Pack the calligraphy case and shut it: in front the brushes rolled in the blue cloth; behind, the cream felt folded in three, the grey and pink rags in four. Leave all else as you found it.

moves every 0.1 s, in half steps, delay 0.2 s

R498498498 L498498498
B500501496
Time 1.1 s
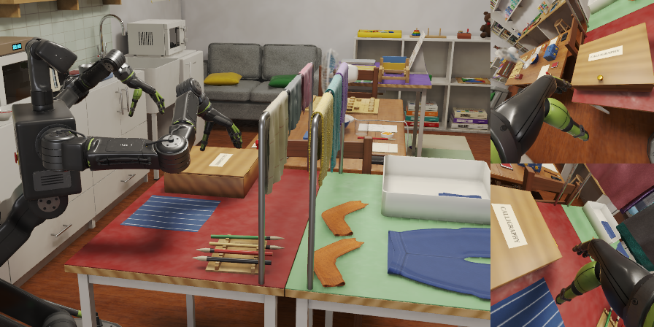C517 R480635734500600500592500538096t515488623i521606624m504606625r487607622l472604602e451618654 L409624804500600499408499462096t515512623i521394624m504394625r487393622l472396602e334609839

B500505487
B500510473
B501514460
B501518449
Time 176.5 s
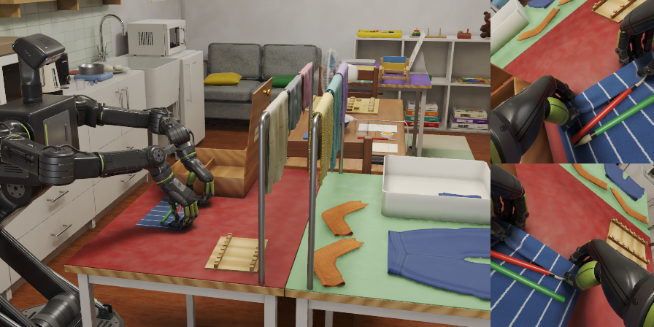C517 R452679687487598518598516485016t516533623i521563625m504565625r488560622l473562609e379619629 L459681724480598490405484528008t516461622i521440624m504437624r487440622l472438610e421633809

R492492501t499492501i500507500m500505500r500510500l500509500 L494492501t499513502i500492501m500494501r500491500l500492500
R492490501t500492500i500507500m500506500r500509500l500509500 L493488503t500513501i500493500m500494500r500492500l500492499
R492488501t500495500 L491488503t500507500i500496500m500496500
R491486503500498502500t500495500i500504500m500504500r500504500l500505500 L491488503t500505500i500496500m500496500r500496500l500495500
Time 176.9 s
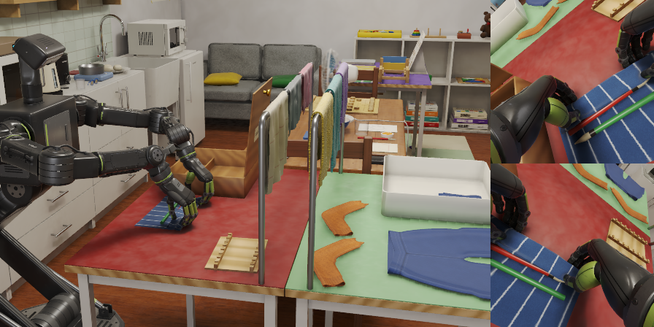C517 R451679687487598518598516485029t515525624i521569625m504569625r488569622l473571609e378619628 L458680724479597491406483528026t515473624i521432625m504431625r487431622l472430610e421632809

R491486503i500503500 L489486502i500497500
R489486502500500500500t500496500i500504500m500504500r500504500l500503500 L489484502t500504500i500496500m500496500r500496500l500496500
R488484502 L489484504
R487482504t500496500i500504500m500504500r500504500l500504500 L487484504t500504500i500496500m500496500r500496500l500496500e501486506
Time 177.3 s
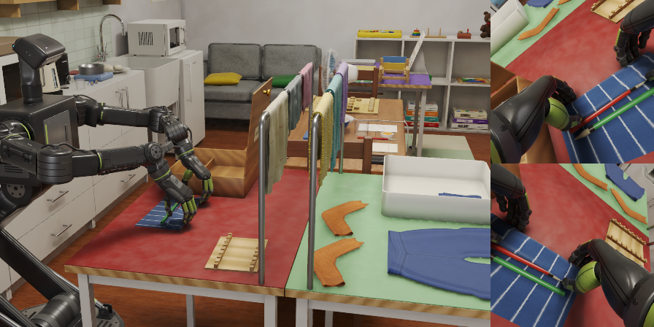C517 R449676688486597517598517486039t515520624i521574625m504574625r488574622l473577610e377618628 L457678724479597491406483528037t515479624i521427625m504427625r487427622l472424609e421631810

R485482504 L483482503l500498500
R488488502 L487486504
R491494503
hold
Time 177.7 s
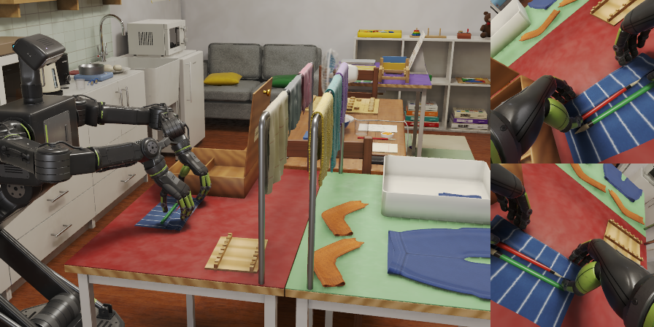C517 R447673688486598517598516486047t514516624i521578625m504578625r487579622l473581610e376616627 L454675725479597491406483528046t515483624i521423625m504423625r487422622l472420609e421629811

L498498500
hold
hold
hold
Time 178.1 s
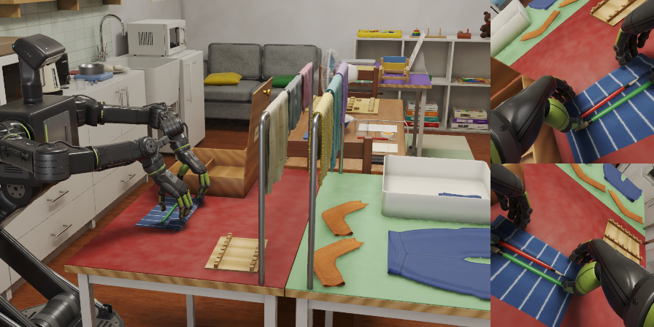C517 R446673688486597517598516486048t514516624i521578625m504579625r487579622l473581610e376616627 L454674725479597491406483528046t515484624i521423625m504422625r487422622l472421609e421629811

hold
hold
hold
hold
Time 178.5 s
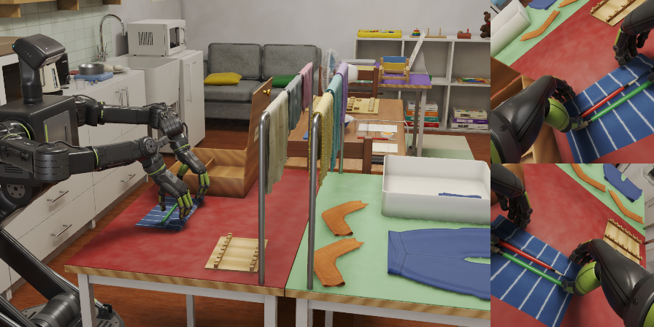C517 R446673688486597517598517486048t514516624i521578625m504579625r487579622l473581610e376616627 L454674725479597491406483528046t515484624i521423625m504422625r487422622l472421609e421629811

hold
hold
hold
hold
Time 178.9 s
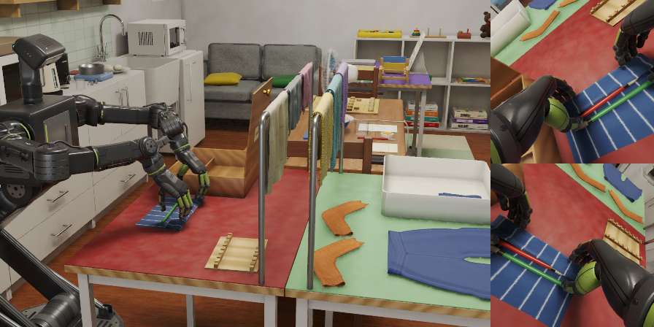C517 R446673688486597517598517486048t514516624i521578625m504579625r487579622l473581610e376616627 L454674725479597491406483528046t515484624i521423625m504422625r487422622l472421609e421629811

hold
hold
hold
hold
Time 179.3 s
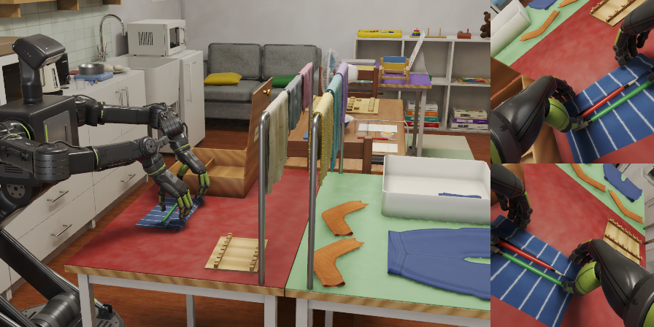C517 R446673688486597517598517486048t514516624i521578625m504579625r487579622l473581610e376616627 L454674725479597491406483528046t515484624i521423625m504422625r487422622l472421609e421629811

hold
R496498501 L496498501
R494498501 L491498503
R489498502 L489500502500500498500
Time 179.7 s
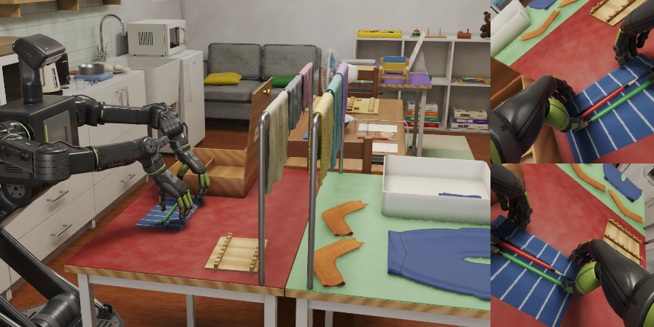C517 R446673688486597517598517486048t514516624i521578625m504579625r487579622l473581610e376616626 L453674725479597491406483528046t515484624i521423625m504422625r487422622l472421609e421629811

R487500504 L488500502
R487502504 L488502502
R488502502 L489502502498500500500
R489504502 L489504502
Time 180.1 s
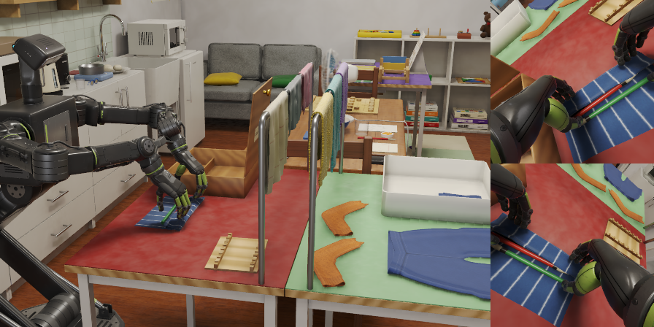C517 R444674689486598517598516485048t514516624i521578625m504579625r487579622l473581610e375616626 L451675726480598491406483528046t515484624i521423625m504422625r487422622l472421609e421629812

R489506504 L491504503
R491508503 L494508501
R494510501 L494510501
R496508501 L496508501
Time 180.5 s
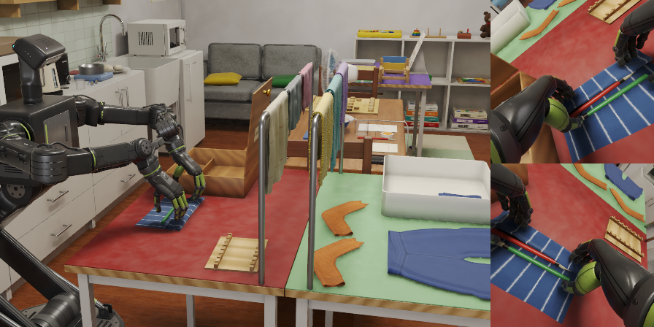C517 R442675689486597517598516486048t514516624i521578625m504579625r487579622l473581610e375617625 L450676726480598490406484528046t515484624i521423625m504422625r487422622l472421609e420630813

R500506502 L500504500
R504502501 L506500499
R509500497 L511498498
R512498498 L511498498
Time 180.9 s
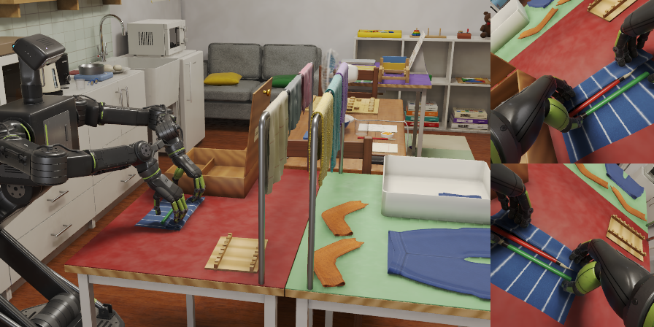C517 R442677689486598517598516485048t514516624i521578625m504578625r487579622l473581610e375618625 L450678726480597490406483529046t515484624i521423625m504422625r487422622l472421609e420631813

R512498498 L511498498
R511498498m500500501 L511498498
R511498498 L511498498
R509498497 L508500499
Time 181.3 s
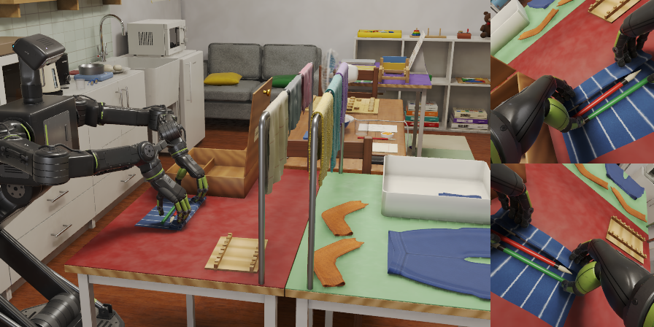C517 R446677688486597517598516486048t514515624i521578625m504578625r488578621l473581610e376618626 L453678725480598490406484529046t515484624i521423625m504423625r487422622l472421609e421631812

R507500497 L506500499
R506500499 L504500499
hold
Rm500501499 L500500500
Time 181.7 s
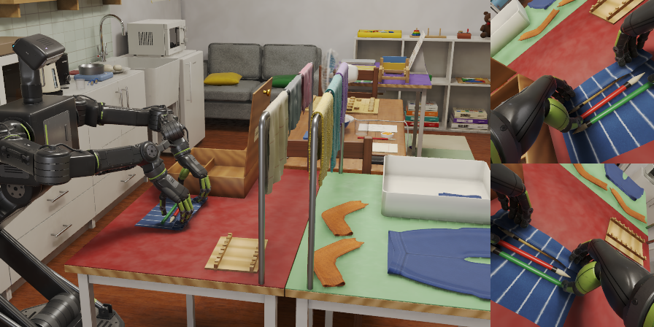C517 R447677688486598517598516486047t514515624i521578625m504578626r488578621l473581610e377618627 L455678725480598490406484528046t515484624i521423625m504423625r487422622l472421609e421631811

Rr500501500 Lm501499501
hold
Ri500502500
hold
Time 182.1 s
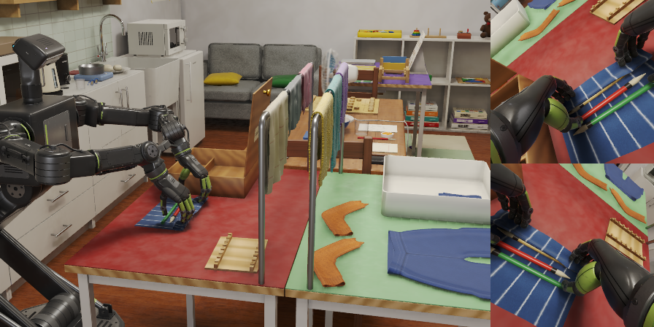C517 R447677688486598517598516485048t514515624i521578625m504578625r487579621l473581610e377618627 L455678725480598490406484528046t515484624i521423625m504423625r487422622l472421609e421631811

Lm500498501
hold
Ri501502501m500500501 Lm499498501
Rr500501501 L498500500500500500500
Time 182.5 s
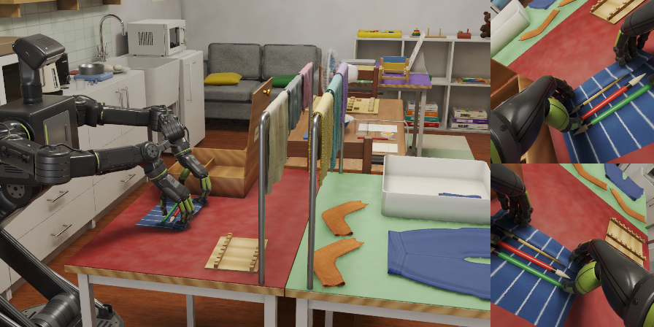C517 R447677688486598517598516485048t514515624i521578625m504579625r487579621l473581610e377618627 L455678725480598490405484528046t515484624i521423625m505423625r487422622l472421609e421631811

hold
hold
R502498500t501501500i500501500m500499500r500499500l499499500 L498498502t500499500i500501500m500501500r500501500l500501500
R502494502i500499500r500496500l500496500 L498494502500498500500r500504500l500504500
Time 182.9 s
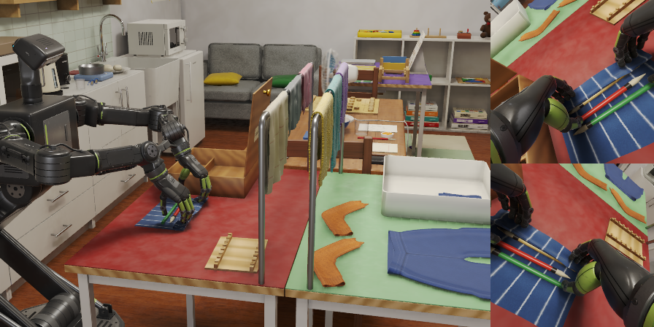C517 R447677688486598517598516485048t514515624i521578626m504578626r488579622l473581610e377618627 L455678725481598490405484528046t515484624i521423625m504423626r487422622l472421609e421631811

R504492503t501505500i499496500m500498500r500493500l500493500 L500492500t501495500i500503500m500502500r500506500l500506500
R504492501500502500500t500503500i500497500m500497500r500498500l500498500 L502492498t501494500
R504492499t500504500i500497500r500496500l500496500 L504492499t501500500i499500500r500501500l501500500
R504494499t500499500m500499500r500500499l500500499 L506494499498500498500t500497500i500502500m500503500r500503500l500503500
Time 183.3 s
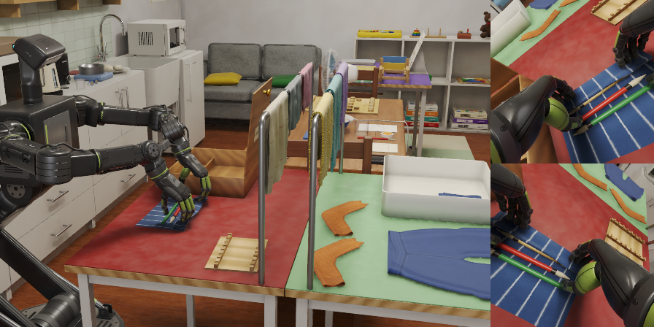C517 R448676688486597517597517485042t515519624i521575626m504576626r488574622l473576610e377618628 L456677724481598490405484528039t515479624i521425625m504424626r487428622l472426609e421631810

R509496497t500504499i500496499m500499499r500495500l500495500 L508496499t500501500i500501500m500502500r500498500l500498500
R511498498498500498500t499500500i500498500m500499500r500499500l500499500 L510498500500500498500i501500500m500501500
R513498496t500504500i500497500m500498500r500501500l500502500 L512498498499500496500i500501500m500501500r500498500
R515498496499500496500t500500501i500501500l500502500 L513498496499500494500t499500500i500501500l501500500
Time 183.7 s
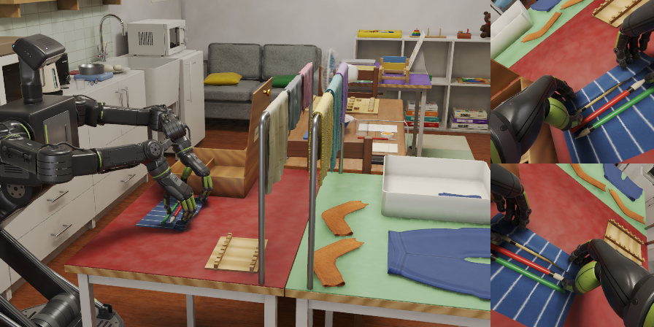C517 R451675687487598517598516485038t515521624i521572626m504574625r488571622l473573609e378618628 L458676724482598490405486528039t515480624i521426625m504426626r487426622l472425609e421631810

R515498496t500504500i500498500 L514498498t500495500i500503500m500502500r500501500l500501500
R515498496499500496500t499500500i500500499r500499500e507496507 L514498498499500496500t499500500i499500500m500501500
R512500498499500496500t499500500i499500500m500499500r500499500 L512500498t500496500i500502500m500502500r500501500l500501500
R512502498t500499500i500501500m500498500l500499500 L511502498t500499500i500501500m500501500r500501500l500501500
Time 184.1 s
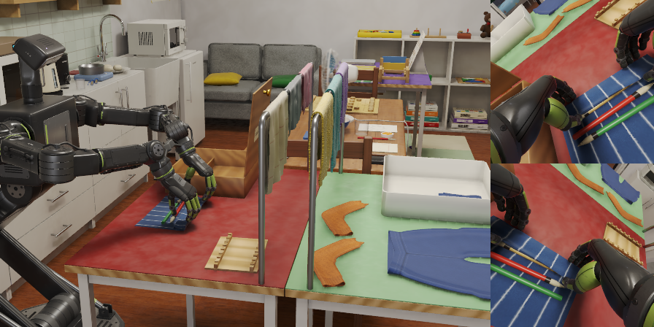C517 R454675686489598516598513485034t515523624i521571625m504573625r488573622l473575609e379617629 L461676723486598489405489528035t515478624i521428625m504428626r487427622l472425609e421631809

R511504496 L512504498500500500500t501500500
R511504498t501501500m499500500r500499500l500498500 L512504498502500502500t500501500m500501500r500502500l500501500
R508504499502500502500t501505500i500497500m500499500 L509504497501500504500i500501500r500501500l500501500
R506504499t501500500i499500500m501500500r500498500 L505504497499500504500i500501500r500502500l500502500
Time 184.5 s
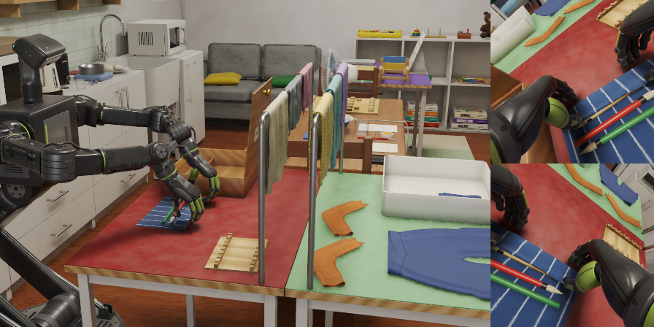C517 R457677686490598516598513484034t515522624i521572625m504571625r488572622l473574609e380618630 L464678723485598489405488528033t515477624i521429625m504429625r487428622l472426609e422631807

R504504501t500504500i500498500m500498500 L504504501500500502500t500495499i500502499m500501499
R502506500t500499500i501500500m499500500r500498500l499499500 L502504500502500502500t500498500i500502500m500501500l500502500
R498506500t500504500i500497500m500499500r500499500 L500506500t500497500m500501500r500501500
R498506500t499500500i499500500r500499500l500498500 L500506500t500500501
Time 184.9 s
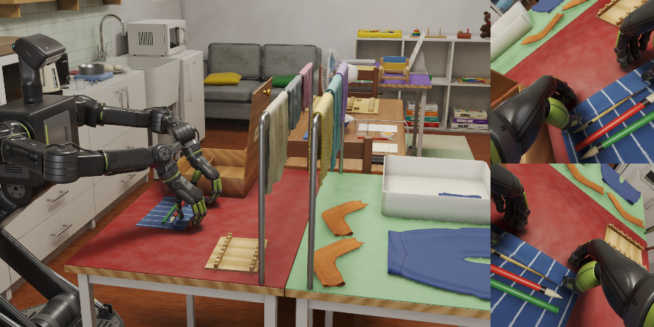C517 R458678686489598517598514485030t515526624i521570625m504570625r488570622l473573609e381619631 L465679722482598490405486528029t515475624i521431625m504431625r487430622l472428609e422632806

R498504500t500504499i500498500m500499500 L500504500t500497500m500501500
R498502500t500499500i501500500m500501500r500497500l500497500 L498502500t500501500r500501500l500501500
R498502502t500504500i500497500m500499500r500495500l500495500 L498502502t499500500i500501500m500501500
R496500501t500500501m500496500r500498500l500498500 Lt500501500i501500500r500504500l500504500
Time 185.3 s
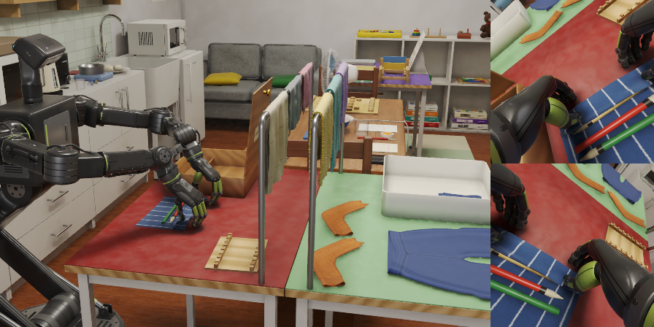C517 R458679685489598517598514485026t515528624i521568625m504570625r488569622l473570609e381619631 L466680722482598490405485528027t515473624i521431625m504431625r487431622l472429609e422632806

R496500501t500502500m500498500r500497500l500497500 L496500501500500502500t500495499i500502500r500505500l500505500
R496500499i500498500m500496500r500499500l500499500 L496500501t500496500i500504500m500504500r500503500l500503500
R496500501500500502500t500504499m500499500r500496500l500496500 L496500501500500502500t500497500i499502500m500501500r500503500l500503500
R494498501t500506499i500497500 L496500501501500504500t500498500i500503500m500504500r500501500l500501500
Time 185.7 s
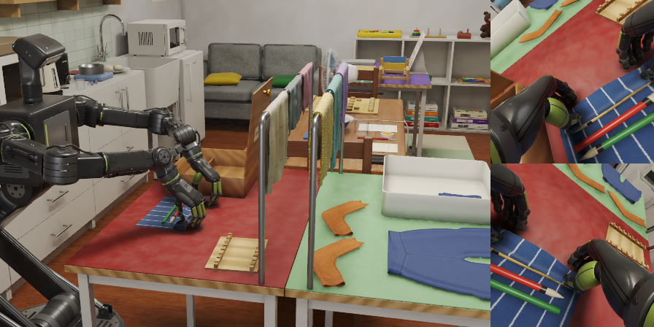C517 R458680686489598517598514485022t515529624i521565625m504566625r488564622l473567609e380620631 L465681723481598490405484528022t515471624i521434625m504434625r487435622l472433609e422633806

R496498501500500502500t500507498i500497499m500500499r500497500l500497500 L496500501501500504500t500497500m500501500r500504500l500504500
R496498499502500502500t500504499r500498500l500498500 L496498501i500503500m500504500r500501500l500501500
R496498501501500504500t500503499i500498499m500499500 L496498501501500504500t500497500m500501500r500504500l501504500
Rt499498502i500498501m500497501 Li500503500m500503500r500501500l501500500
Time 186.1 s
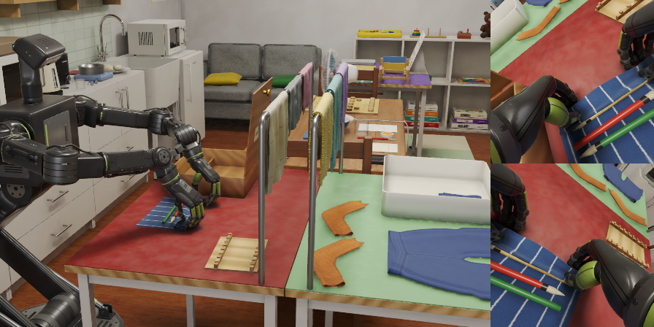C517 R457680686487598517598516485014t516535623i521562625m504566624r488561622l473563609e381620631 L464681723479597490406482528018t515469624i521437625m504436625r487438622l472436609e422632805

R498498502501500504500 L496498501501500504500t500497499m500501499r500504500l500504500
R496498501m500496500r500501500l500501500 L496498501499500504500t500501500i501500500m499500500r500500499l500501500
Rt500503499i500498499m500499500r500496500l500496500 L498498502500500502500t500496499i500502499m500501500r500503500l500504500
Rt501508498i500496499m500498500l500495500 Lt500494499i500503499
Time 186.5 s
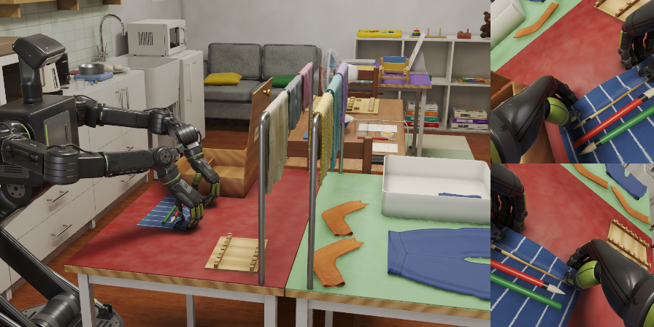C517 R456680686484597518597519485014t515533625i521561626m504563625r488561622l473563609e381620632 L464681723475596491406479528013t516467624i521439625m504438625r487441622l472439609e422632805

Rt501506498i500497499r500496500 Ll500502500
Rt500504499r500498500
Rt500502500i500498500 Lt500497499i500501500m500502499r500501500l500501500
Rt500501500m500501500 Lr500502500
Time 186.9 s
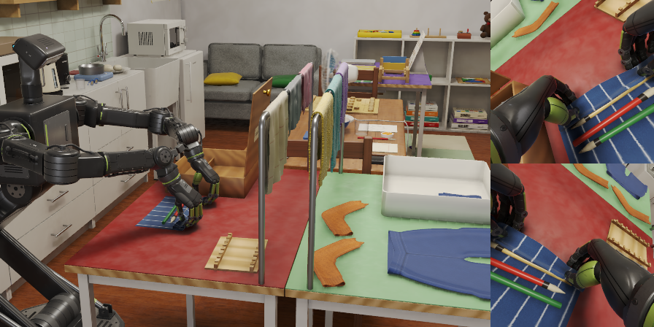C517 R456680686484597518597519485010t515536624i521561625m504561625r488556622l473558609e381619631 L464681723475596491406478527007t515463623i521442624m504439625r487443622l472442609e422632805

Lt500499500m500501500
Ri500497499m500499500r500499500l500499500 Lt500501500
Rm500499500 Li500499500
Lt500501500l500501500
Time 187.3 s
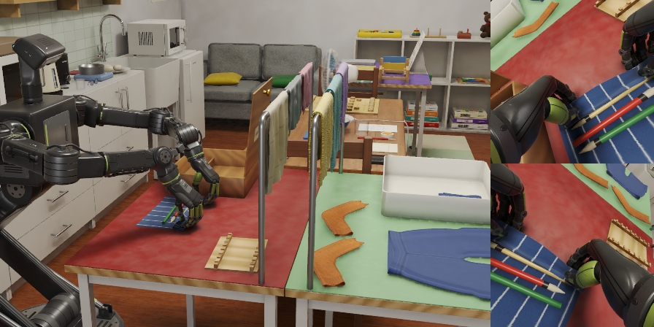C517 R456680686484597518597519485011t515535624i521561626m504561625r488556622l473557609e381620631 L464681723475596491406478527006t516463623i521442624m504440625r487444622l472443609e422632805

Rt500501500i500498500 Lt500501501
L498498500
hold
Ri500498499r500499500
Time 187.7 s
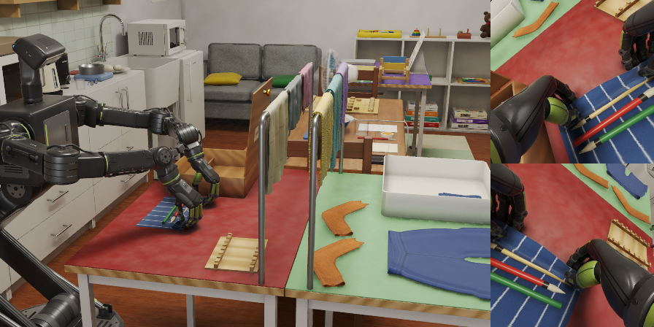C517 R456680686484597518597519485011t515534625i521560626m504561625r488555622l473557609e381620632 L464681723475596491406478527009t515465624i521441624m504440625r487445622l472443609e422632805

Rt501503500 Li500500501
Lr500501500
hold
Rt500503499l500499500 L498498502499502494500t500501500i500499500r500499500l500498500e499496508
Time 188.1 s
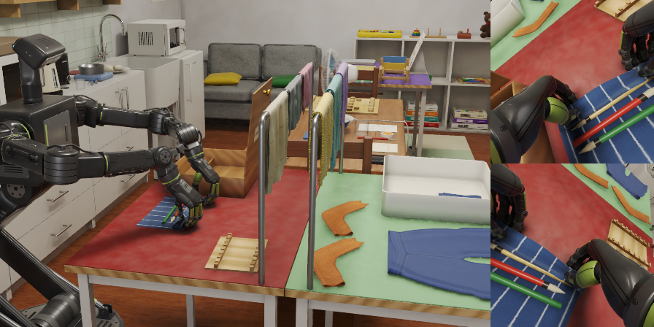C517 R456680686484597518597519485011t515534625i521560626m504561625r488555622l473557609e381619632 L464681723475596491406478527009t515465624i521441625m504440625r487445622l472443609e422632805

Ri500498500r500499500 L500496500498502488500t500502500i500498500m500499500r500495500l500495500e498494514
L500494500496500485500t500502500m500498500r500493500l500493500
L496494501495500483500t500502500i500498500
L493496503495500479500
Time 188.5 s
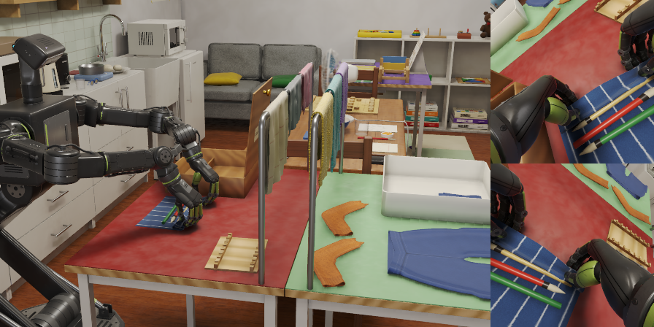C517 R456680686484597518597519485011t515534625i521560626m504561625r487555622l473556609e381619632 L464680723482598490405485529012t515467624i521440625m504440625r487441622l472439609e422632807

L493496503496500477500t499500500i499500500m500501500
L494494501494500475500t500499500i500501500
L494494501494500475500m500499500r500504499l500504500
L494494501494500475500t501495499i500503499m500501500r500506499l500506500
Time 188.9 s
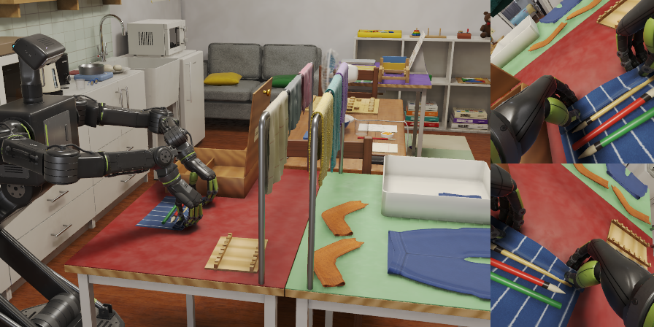C517 R456680686484597518597519485011t515535625i521560626m504561625r487554622l473556609e381619632 L464680723499599486404503529013t515467624i521439625m504439625r487438622l472436609e420633811

L493494503494500475500t501493498i500504499
L491496503494500477500i500503499
L494496501495500479500t500496499
L494496501497500483500
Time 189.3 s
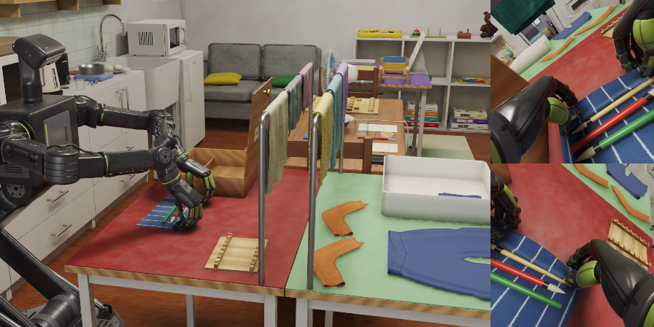C517 R456680686484597518597519485011t515534625i521560626m504561625r487554622l473556609e381619631 L463679723517597482407522528005t516461623i521443624m504440625r487444621l472442609e418637815

L496496501496500487500l500501500
L496496501497500491500i500501500m500501500r500501500
L496498501499500494500t500499500
hold
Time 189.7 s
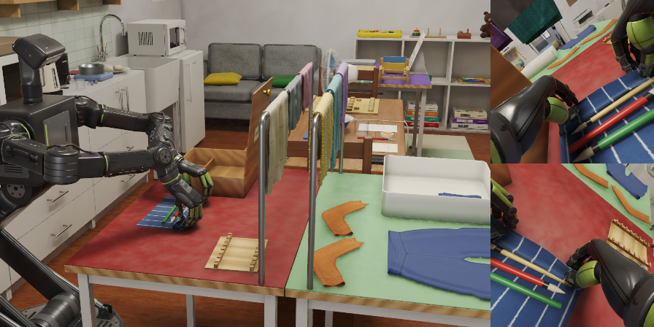C517 R456680686484597518597519485011t515535625i521560626m504561625r487554622l473556609e381620632 L462678723527594479409532528003t516460622i521444624m504441625r487444621l472443609e417639816

Lm500501500r500501500l500501500
Lt500499500i500501500
hold
Lt500499500m500501500r500501500
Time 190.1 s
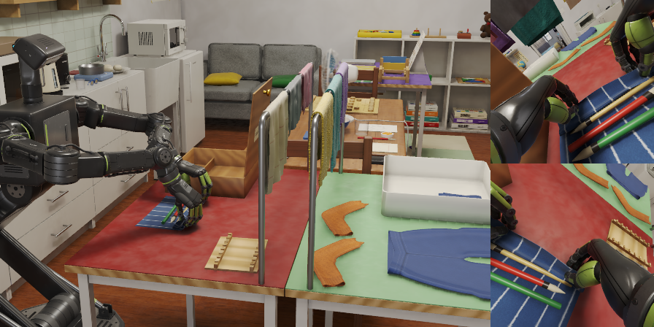C517 R456680686484597518597519485011t515534625i521560626m504561625r487554622l473556609e381620632 L462678723528594479410533528001t516459623i521444624m504442625r487445621l472444609e417639817

Li500501500l500501500
R498498500498498498500 Lt500498500
R498496502497498491500t500501500i500499499r500503500l499503500 Lm500501500r500501500
R496496501498498488500t500499500i500500499r500506500l499506500 Li500502500l500501500
R496496501496500485500t500498500i500501500m500501500r500507500l500507500 Lt500498499r500502500
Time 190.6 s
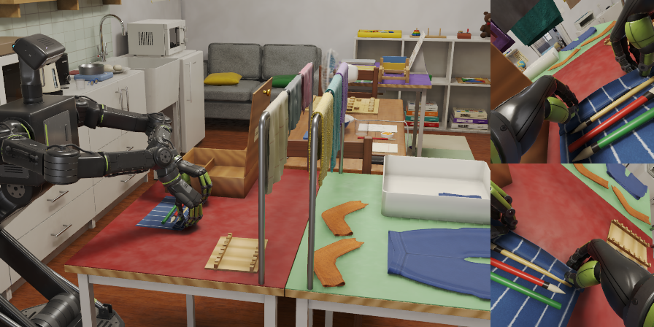C517 R456680686485597517597517485011t515535625i521560626m504561625r487554622l473556609e380619631 L462678723528594479410533528000t516458623i521445625m504443625r487446621l472445609e417639817

R496496501497500483500i500502500l500505500 Lm500501499l500501500
R494496501497500479500i500501500 Li500503499
R494496501495500479500m500499500 Lm500501500l500501500
R494496501494500477500i500499500
